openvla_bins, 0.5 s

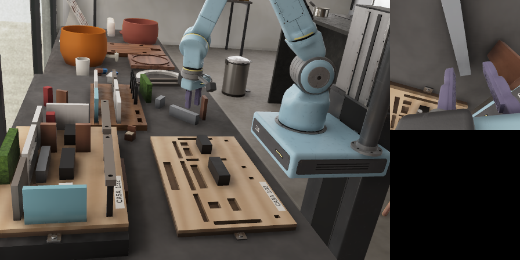R -19 -83 1305, -10 91 39, 61 -25 75, 36. Base. Camera 508, 11 -91 -40

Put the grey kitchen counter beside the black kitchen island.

124 132 133 128 128 128 103 128 128 128
